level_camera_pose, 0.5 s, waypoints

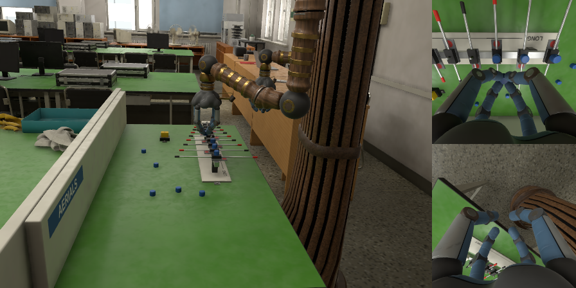R 275 460 2046, 0 100 0, 10 0 -99, 39, tips 0 -29 179, 29 0 179, 0 29 179, -29 0 179. L -26 462 1576, -1 100 -1, 78 0 -63, 12, tips 0 15 176, 16 0 176, 0 -16 177, -16 0 177. Base. Camera 624, 1 31 95, 100 -4 0
R569615762500600500510500401039t500500500i500500500m500500500r500500500 L494615644499600499578500437012t500500500i500500500m500500500r500500500 B500500500

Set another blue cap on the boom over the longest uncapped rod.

R569615761500600500510500401039 L500619666500600500578500437000t500465471i451500453m499550451r550501452
